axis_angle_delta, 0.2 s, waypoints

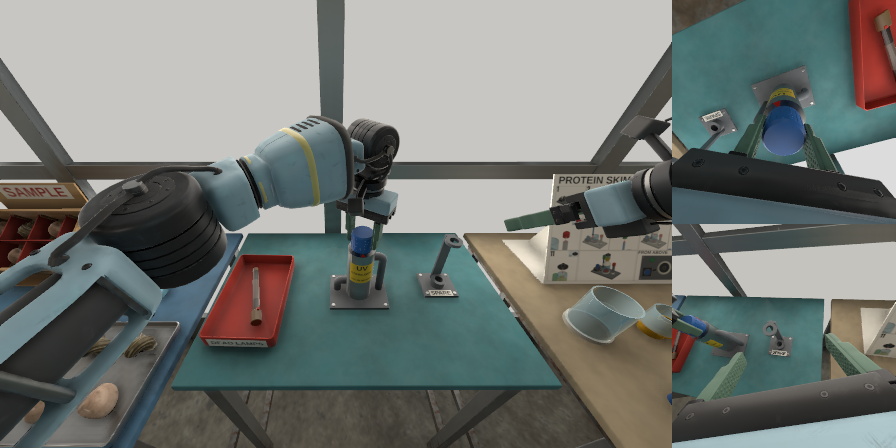R 538 -341 289, 66 24 -72, 35 -94 0, 110. L 594 -46 187, 1 0 -100, 51 86 0, 49. Base. Head 2 36. Camera 208 3 507, 81 2 -59, 3 -100 0

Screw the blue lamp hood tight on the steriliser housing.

right position: 0.0 0.0 0.0
left position: 0.1 0.0 -0.1; rotation: 0.05 -0.05 -1.00 10.4; gripper: 6.4
base: 0.0 0.0 0.0
